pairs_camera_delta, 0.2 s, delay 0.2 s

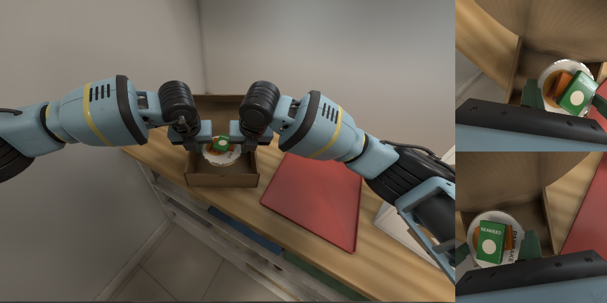R 54 -8 529, -6 42 91, 100 5 4, 0. L -91 -9 532, 6 42 90, 100 -5 -4, 0. Base. Head 0 45. Camera 493, 0 -71 -71

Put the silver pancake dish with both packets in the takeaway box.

R: position x=-5 y=+17 z=+43 rotation rx=+0.2 ry=-0.8 rz=+0.2 grip=+1 | L: position x=+5 y=+17 z=+43 rotation rx=+0.1 ry=+0.7 rz=-0.1 | base forward=+0 left=+0 turn_left=+0.0
